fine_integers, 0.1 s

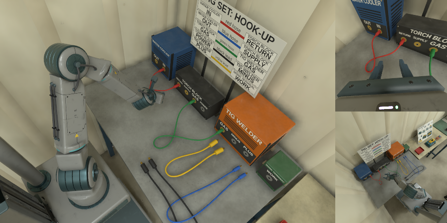R 564 174 977, 69 36 -63, 47 -88 1, 46. Base. Camera 80 -389 1852, 41 41 -81, 75 -66 5
56410,17356,97659,-25911,-6468,-12328,4555,0,0,0

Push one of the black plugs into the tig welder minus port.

52842,12452,97681,-24976,-8283,-11513,4555,-7,0,1
